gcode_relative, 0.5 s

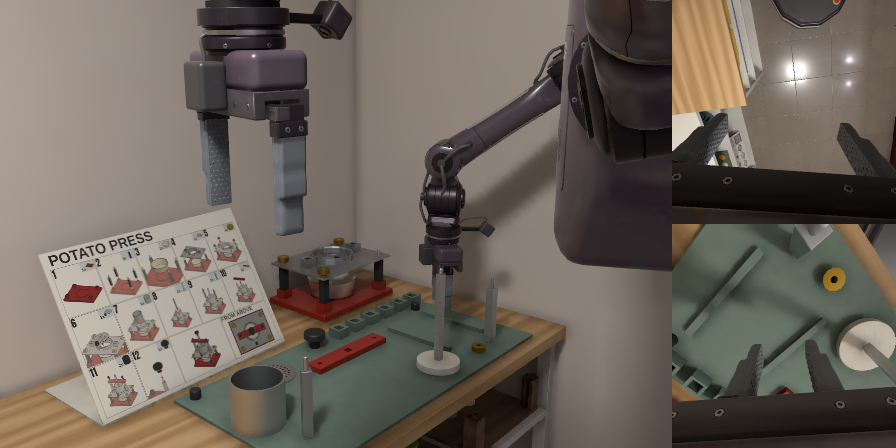R 340 -546 98, 0 0 -100, -43 90 0, 42. L 377 276 483, 0 0 -100, -78 62 0, 110. Base. Camera 147 789 615, 29 -92 -26, -96 -29 -1

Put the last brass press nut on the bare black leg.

T1 G91 G1 X-42.2 Y17.4 Z-16.5 A-0.1 B-0.1 C27.1 S41.6
T2 G91 G1 X-0.3 Y0.9 Z-0.1 A0.2 B0.0 C0.0 S110.0
M100 (base) 0.1 -0.3 0.0
